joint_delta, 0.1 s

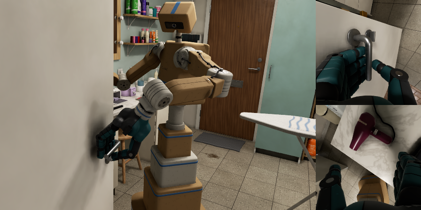R joints 41 21 86 31 -106 120, 651 -247 178, 28 16 -95, -23 -95 -23, 156, tips 0 -96 181, 43 93 184, 14 93 184, -14 93 184, -43 93 184. L joints 5 81 66 -69 70 123, 497 662 223, 49 -31 -81, -71 40 -58, 12, tips 0 22 180, 43 -16 183, 14 -16 183, -14 -16 183, -43 -16 183. Torso joints 554. Camera 597 1483 621, -29 -92 -27, -96 29 5

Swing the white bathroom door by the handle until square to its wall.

R500500499499501500500 L417550483597471401488t500486495i500505498m500505498r500505498l500505498
